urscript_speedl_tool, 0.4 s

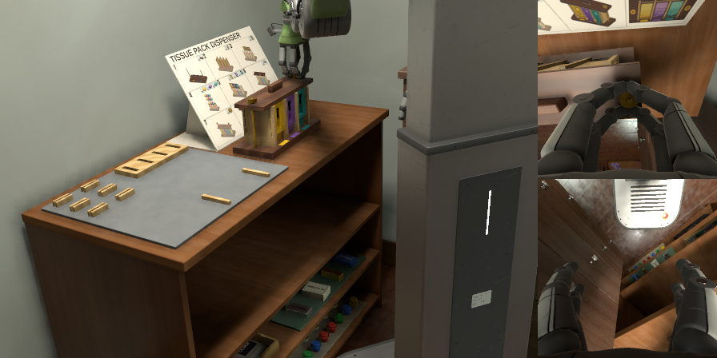R 377 546 1571, 0 100 0, -95 0 -32, 126, tips 18 -74 147, 18 74 147, -18 74 147, -18 -74 147. L 47 507 1878, 0 100 0, 60 0 80, 0, tips 19 4 145, 18 -7 146, -18 -4 146, -18 7 147. Base. Camera 672, -3 41 91, 100 7 0

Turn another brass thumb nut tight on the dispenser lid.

speedl(in_tool([0.000, 0.000, 0.000, 0.00, 0.00, 0.00]), a=5) # right
rq_move(0) # right
set_thumb([0.000, 0.000, 0.000]) # right
set_index([0.000, 0.000, 0.000]) # right
set_middle([0.000, 0.000, 0.000]) # right
set_ring([0.000, 0.000, 0.000]) # right
speedl(in_tool([0.001, 0.000, 0.001, 0.00, 0.00, 1.78]), a=5) # left
rq_move(255) # left
set_thumb([-0.001, 0.002, 0.000]) # left
set_index([0.000, -0.008, 0.003]) # left
set_middle([0.000, -0.009, 0.004]) # left
set_ring([0.000, 0.006, 0.003]) # left
set_base([0.000, 0.000, 0.000])
